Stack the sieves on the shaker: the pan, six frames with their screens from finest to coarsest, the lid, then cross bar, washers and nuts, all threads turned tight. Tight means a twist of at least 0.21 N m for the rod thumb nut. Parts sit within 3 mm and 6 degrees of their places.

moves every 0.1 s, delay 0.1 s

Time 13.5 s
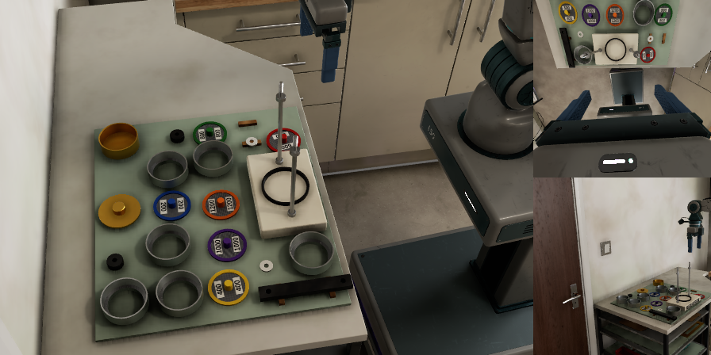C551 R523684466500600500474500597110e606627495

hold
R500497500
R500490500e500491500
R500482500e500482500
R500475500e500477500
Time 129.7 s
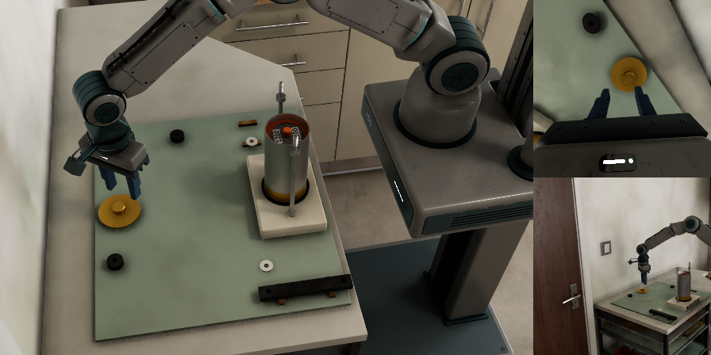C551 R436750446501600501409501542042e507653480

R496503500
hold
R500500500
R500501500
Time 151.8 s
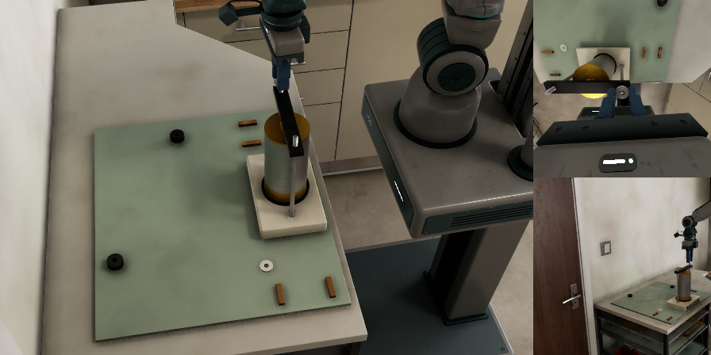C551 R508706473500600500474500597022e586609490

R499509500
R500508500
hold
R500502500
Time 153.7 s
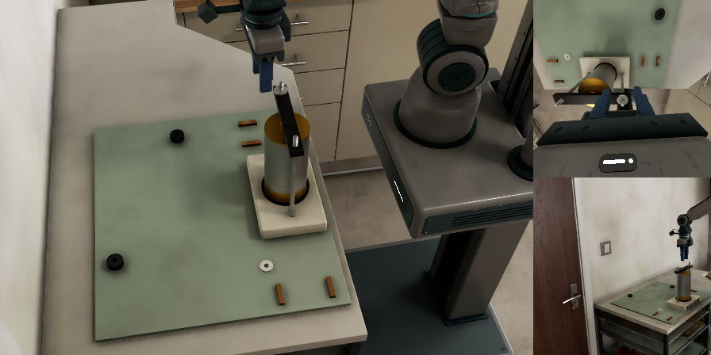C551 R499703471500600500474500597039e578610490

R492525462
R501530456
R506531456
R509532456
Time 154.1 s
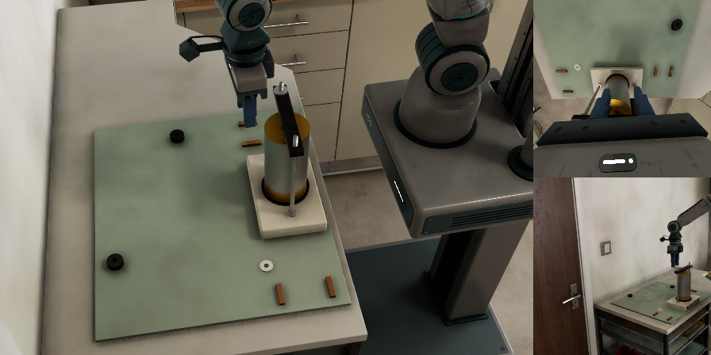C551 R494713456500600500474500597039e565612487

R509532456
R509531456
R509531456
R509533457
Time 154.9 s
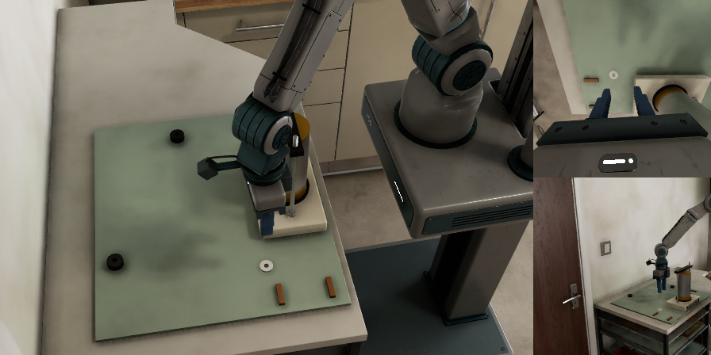C551 R502741420500600501474500597039e544622469

R501526493
R501513499
hold
R500500500
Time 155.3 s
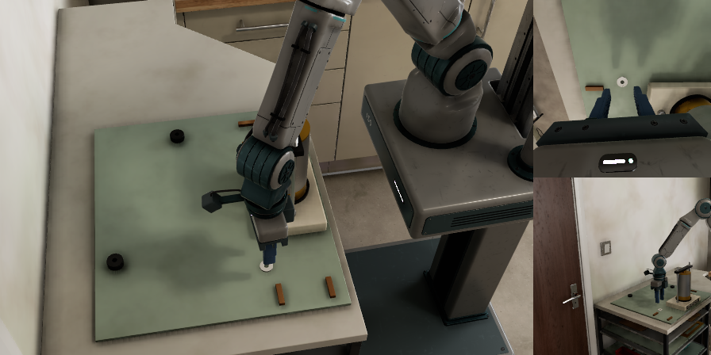C551 R503752416500600500474500597039e538628463

hold
R499501500
R500508501
R500517501
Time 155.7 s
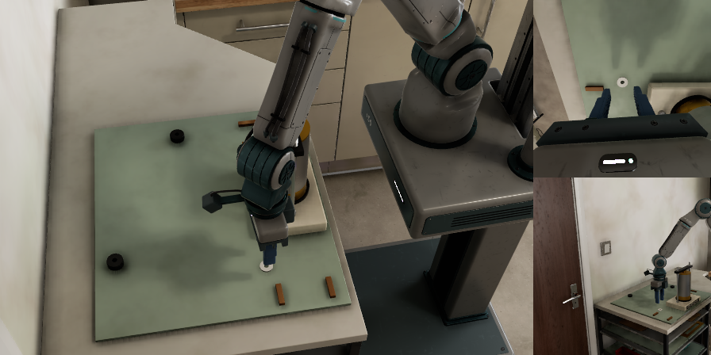C551 R503753416500600500474500597039e537628463

R500524501
R500524500
R500521500
R500515500
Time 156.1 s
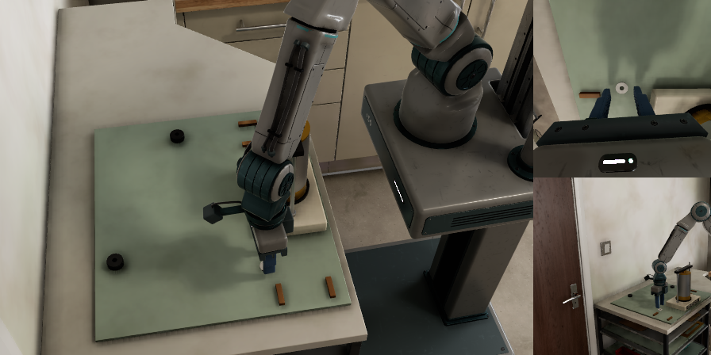C551 R503762417500600500474500597039e533633459

R500508500
hold
hold
R500500500500500500461
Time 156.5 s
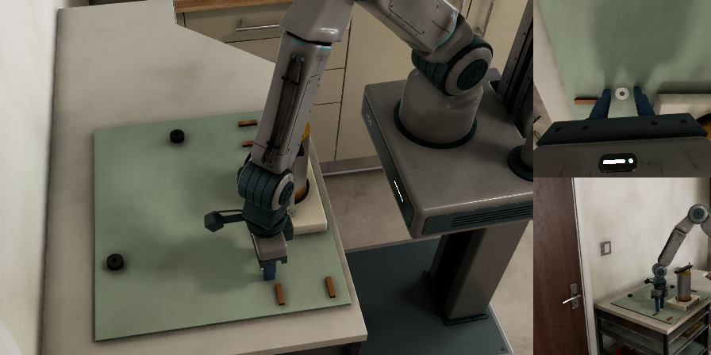C551 R503765417500600500474500597039e532634458

hold
hold
hold
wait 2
R500489500
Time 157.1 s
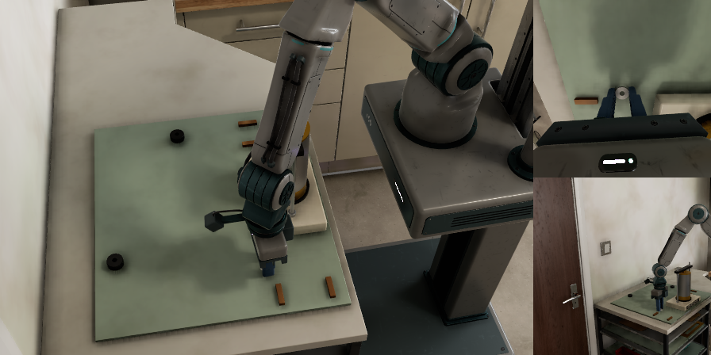C551 R503765417500600500474500597022e532634458

R500476500
R500460501
R500451501
R500445500
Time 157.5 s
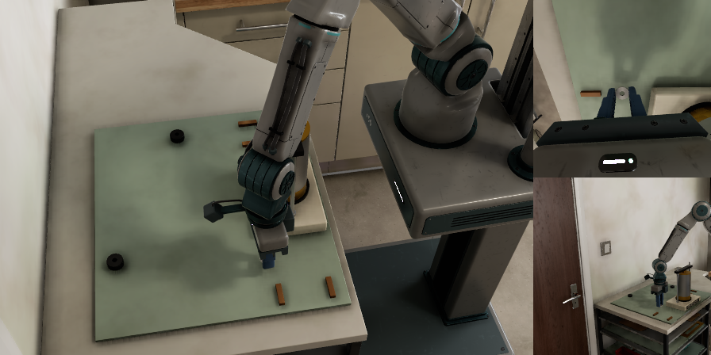C551 R503756417500600500474500597022e536629462

R500444500
R501443501
R502443503
R504445509
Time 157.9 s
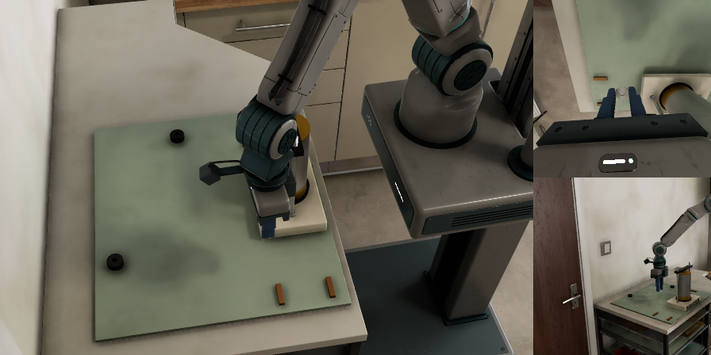C551 R503730417500600500474500597022e551618472

R507447515
R512452524
R516457531
R518463537
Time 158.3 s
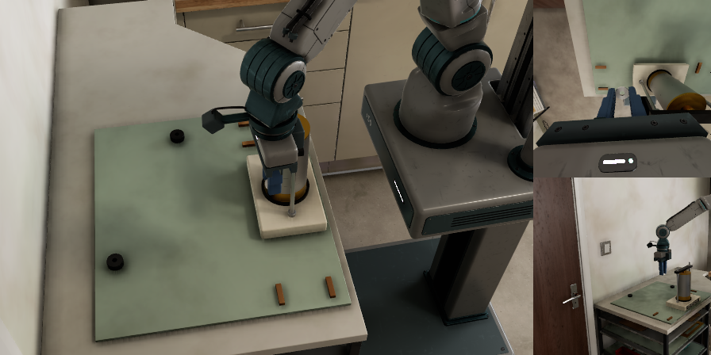C551 R507708424500600500474500597022e567612482

R518469538
R515477531
R511484522
R505492512
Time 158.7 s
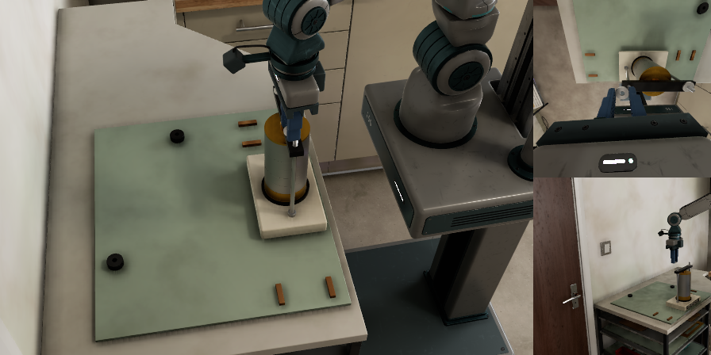C551 R513696438500600499474500597022e582609488

hold
hold
hold
R500508500
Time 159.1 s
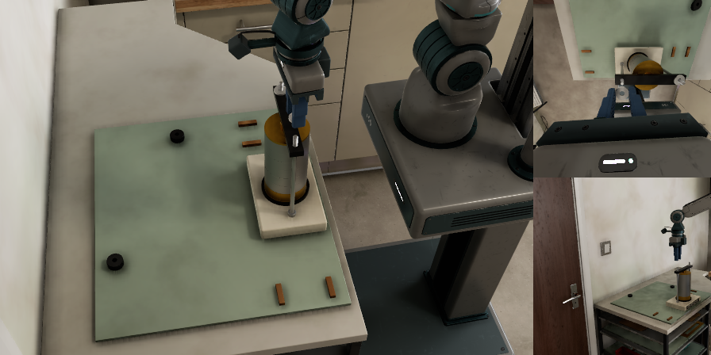C551 R514695440500600500474500597022e583609488

R500517500
R500522500
R500521500
R500517500
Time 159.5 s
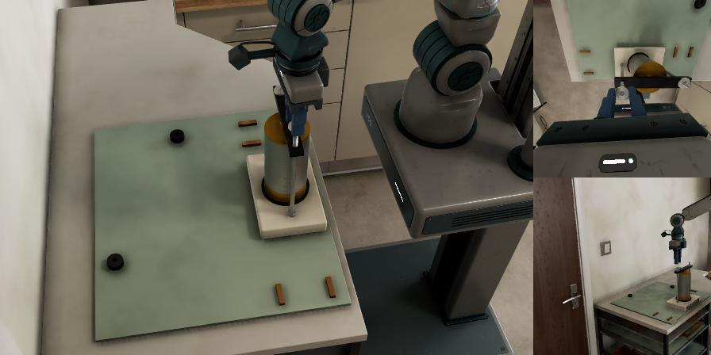C551 R514701440500600500474500597022e580610487

R500513500
R500511500
R500511500
R499510500
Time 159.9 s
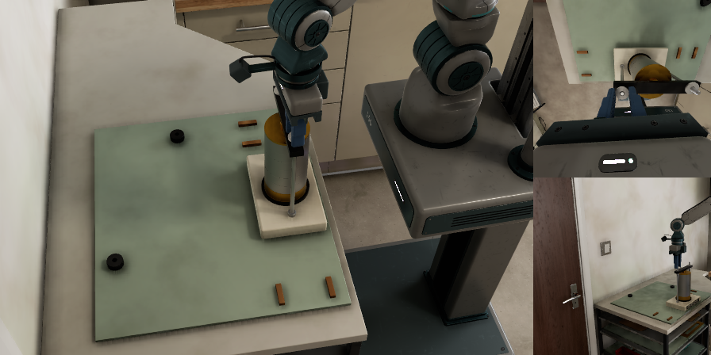C551 R514706440500600500474500597022e579610487

R500508500
hold
hold
hold
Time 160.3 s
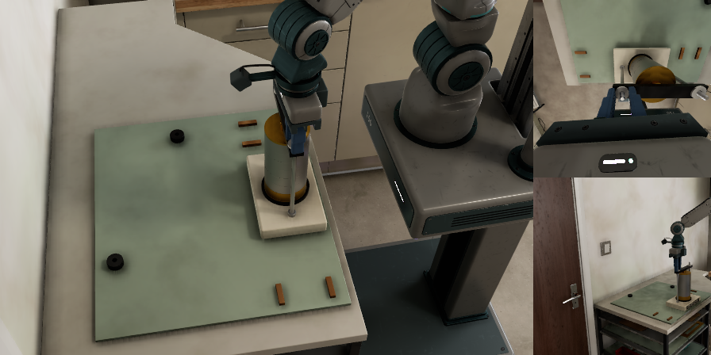C551 R514710440500600500474500597022e577610486

R500500500500500500517
hold
hold
hold
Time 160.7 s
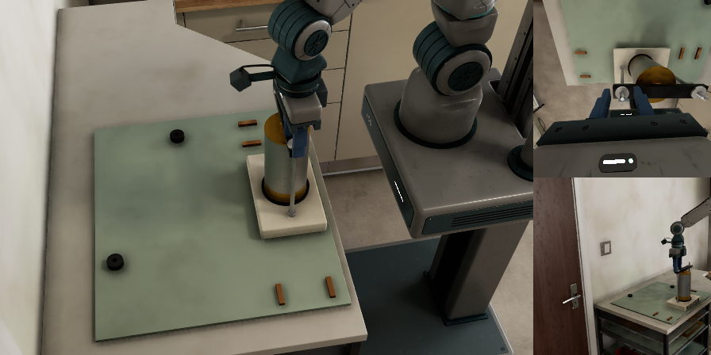C551 R514710440500600500474500597039e577610486

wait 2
R498490500
R495481499
R483481498500498500500
R469488497500496500500
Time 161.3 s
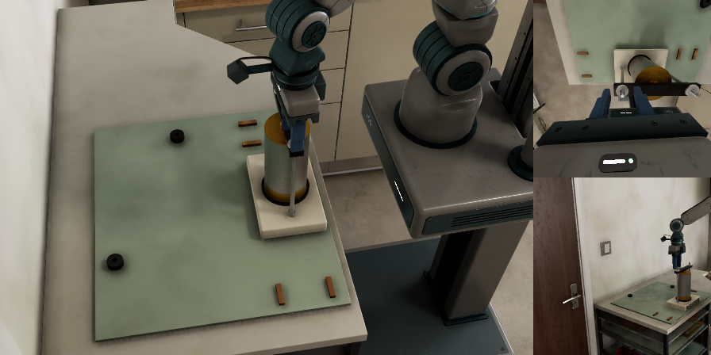C551 R511704440500600500473500596039e577610486

R458500501500491500500
R456510509500485500500
R461519519500482500500
R468524527500481500500
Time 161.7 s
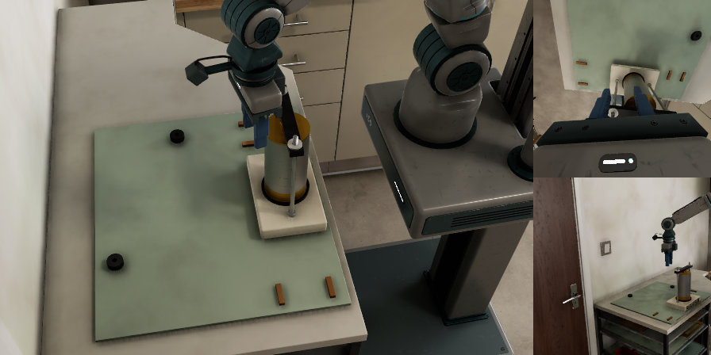C551 R496706441500600500459500591039e567612484

R474525530500480501500
R478525530500480501504
R481524528500480500500
R481524528500480500500
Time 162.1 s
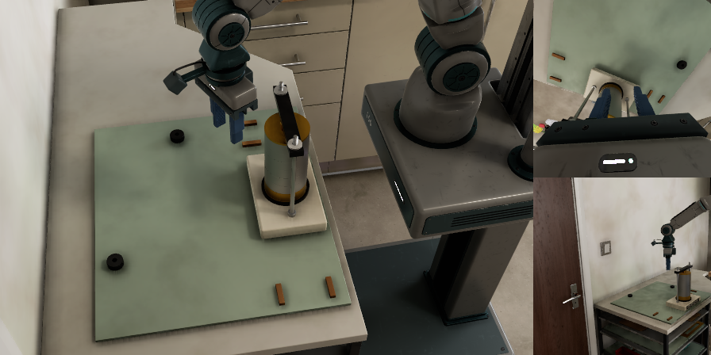C551 R485716453500600500434500576043e556615485

R481523528500481501500e479508513
R481523528500481501500e478509514
R481523528500480500500
R481524527500480500500
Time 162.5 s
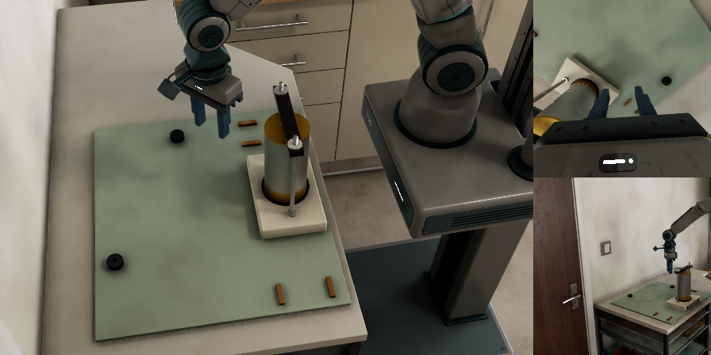C551 R477726465500600500416500554043e547618490

R480524528500480500500
R479525530500480501500
R478527532500481500500
R477528533500481500500
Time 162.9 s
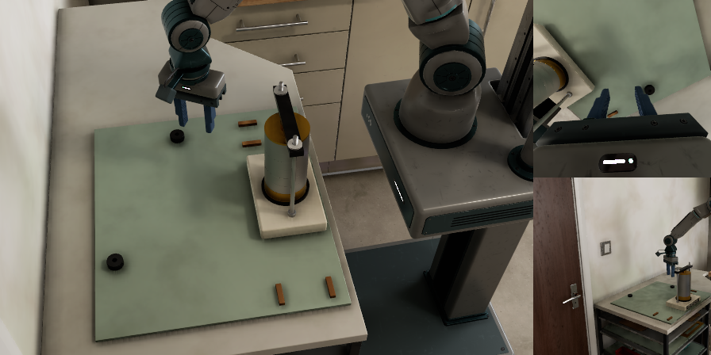C551 R467738479500600500403500524043e534625497

R476530535500482500500
R476529535500484501500
R480524529500490501500
R486517520
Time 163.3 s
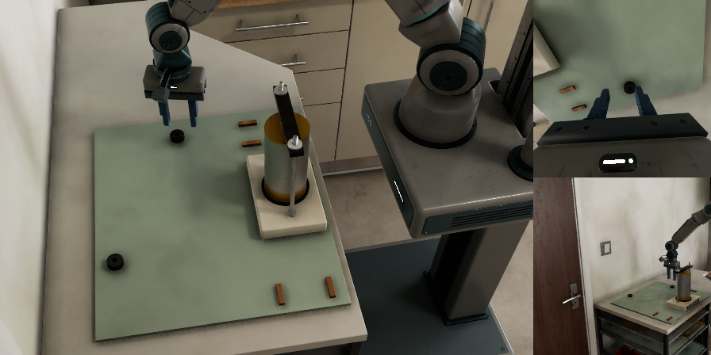C551 R458749491500600500400500503043e525633504

R493509510
hold
hold
R500499500
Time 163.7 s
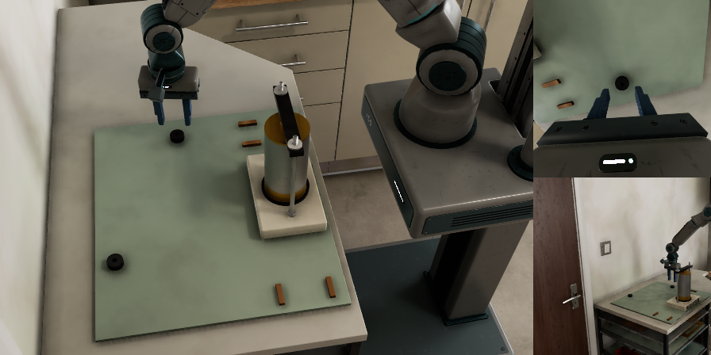C551 R455753495500600500400500502043e521637507

hold
hold
R500508500
R500516500
R500522500
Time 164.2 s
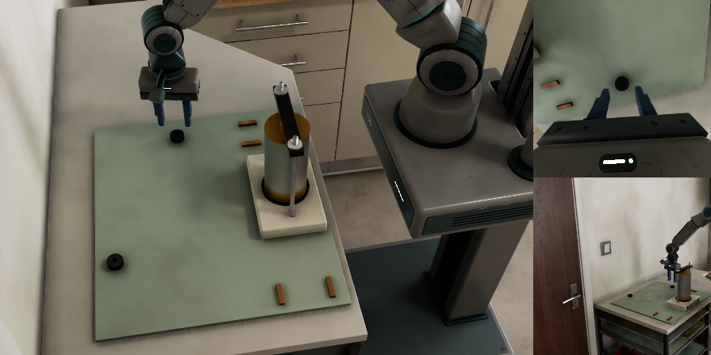C551 R455756495500600500400500502043e520638507

R500523501
R501520500
R501514500
R500507500
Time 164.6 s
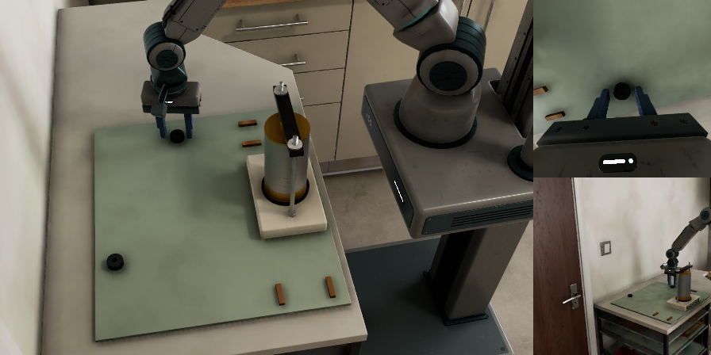C551 R455764495500600500400500502043e516642507

hold
hold
R500500499500500500460
R500500499500500500460
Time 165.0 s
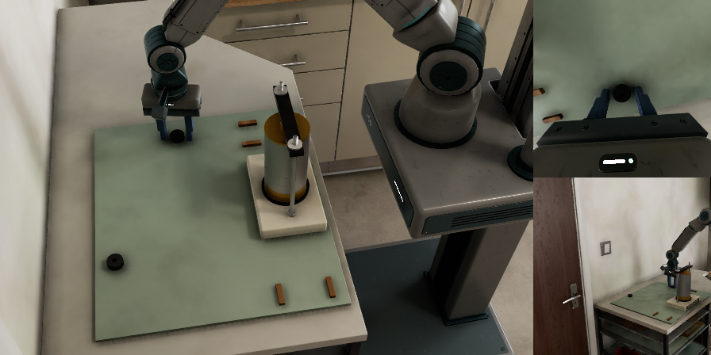C551 R455764495500600500400500502041e516642507

R500500500500500500472
hold
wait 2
R501489500
R502478499
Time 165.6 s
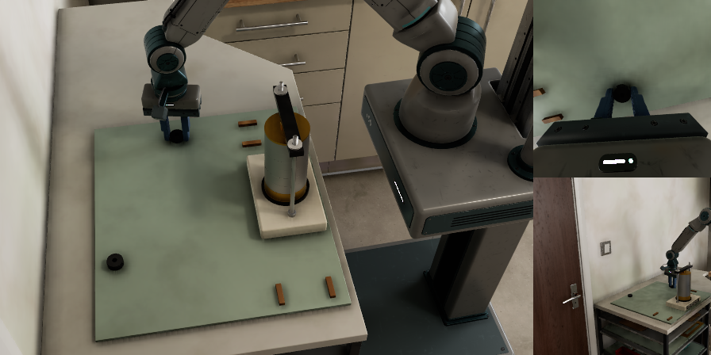C551 R455763495500600500400500502028e516642507

R510465496500496500500
R518460492500491500500
R524459490500486500500
R526464489500483500500
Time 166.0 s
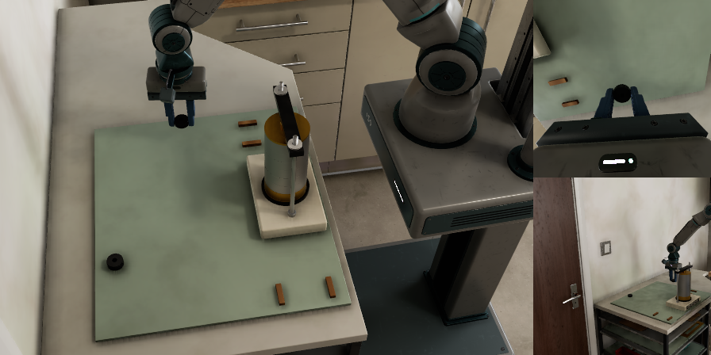C551 R462748492499600500400499490028e527631507

R525468489500481499500
R524471490500481499500
R523473490500481499500
R522474490500481500500
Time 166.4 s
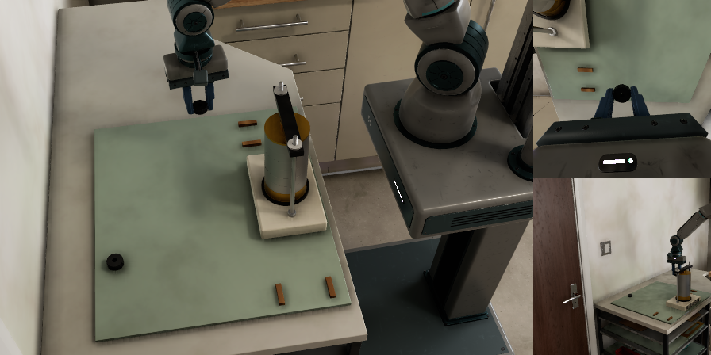C551 R472735488500600500407500464028e540623506

R521475490500481500500
R521475491500482500500
R521476491500482499500
R521476491500481499500
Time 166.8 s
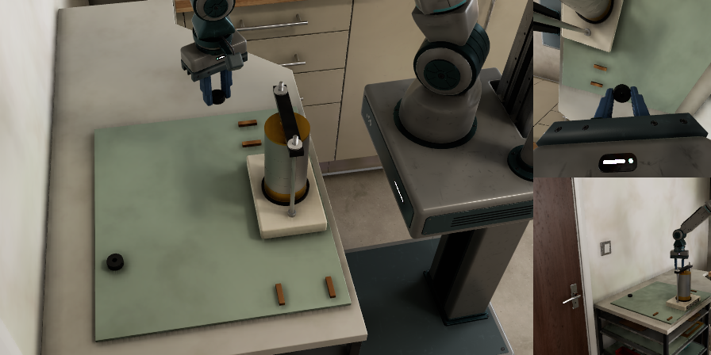C551 R480726485499600500418499443028e549618504

R521475491500481499500
R521475490500481500500
R522474490500481500500
R523473490500481499500
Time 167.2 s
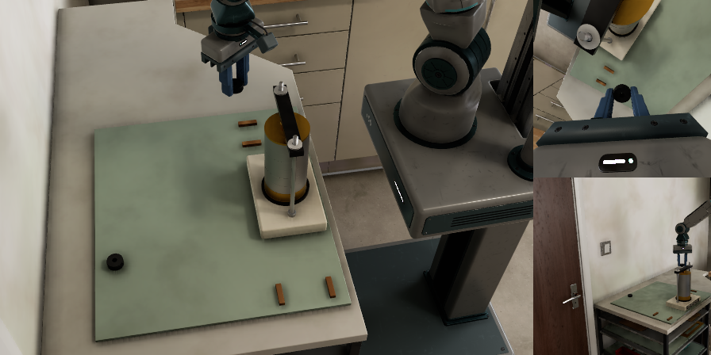C551 R489715481499600500437500422028e562613500

R524472490500481499500
R526471489500482499500
R528468488500483500500
R528467488500484500500
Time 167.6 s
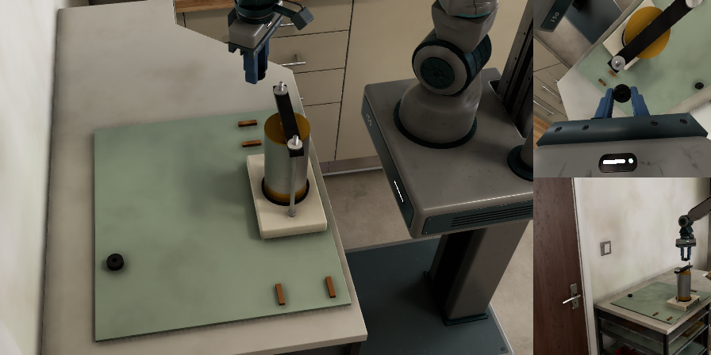C551 R501701476499600500463500407028e582610487

R523472489500489499500
R516480492
R508490497
hold
